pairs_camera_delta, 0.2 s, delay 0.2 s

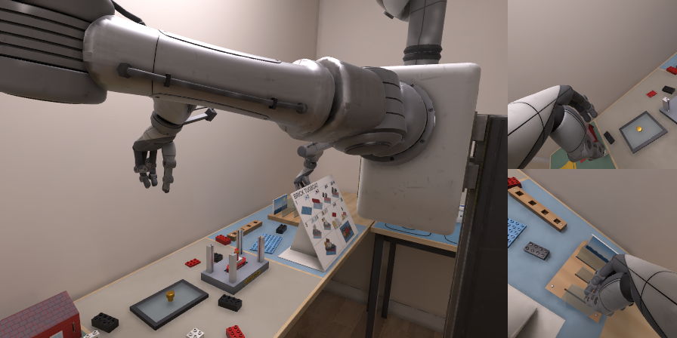R 269 135 1550, 32 95 -5, -76 29 58, 0, tips 18 48 133, 25 62 135, 6 66 135, -11 41 63. L -221 33 719, -2 98 21, 78 15 -61, 47, tips 13 -19 134, 26 -82 136, 7 -83 136, -11 -43 71. Base. Camera 1387, 2 -98 -21

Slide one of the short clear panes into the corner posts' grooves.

R: position x=-7 y=-16 z=-15 rotation rx=+0.2 ry=-4.0 rz=-0.4 thumb thumb_x=+2 thumb_y=+10 thumb_z=-4 index index_x=-1 index_y=-6 index_z=-2 middle middle_x=+0 middle_y=-2 middle_z=-2 ring ring_x=+0 ring_y=+0 ring_z=+0 | L: position x=+0 y=+0 z=+1 rotation rx=-0.1 ry=+0.0 rz=-0.1 thumb thumb_x=+0 thumb_y=+0 thumb_z=+0 middle middle_x=+0 middle_y=-1 middle_z=+0 ring ring_x=+0 ring_y=+0 ring_z=+0 | base forward=+0 left=+0 turn_left=+0.0
